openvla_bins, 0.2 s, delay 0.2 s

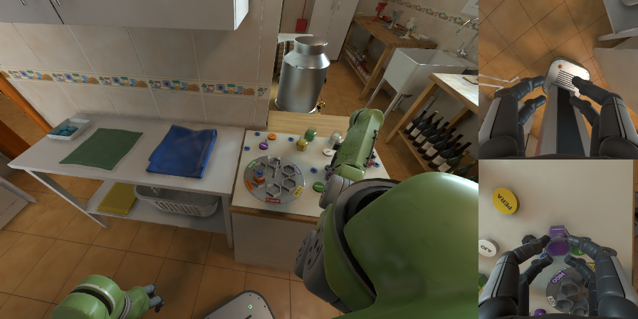R 423 43 784, 0 68 73, -45 66 -61, 24, tips 19 -19 146, 18 21 146, -18 17 146, -18 -17 145. L -264 427 500, 0 68 74, 67 -54 50, 40, tips 18 28 147, 18 -28 146, -18 -28 146, -18 28 147. Base. Camera 711, 0 -68 -74

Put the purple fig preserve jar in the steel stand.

88 117 133 128 121 119 16 128 129 127 128 126 127 128 126 127 128 130 127 128 128 128 128 128 128 80 128 128 128 128 128 128 128 128 128 128 128 128 128 128 128
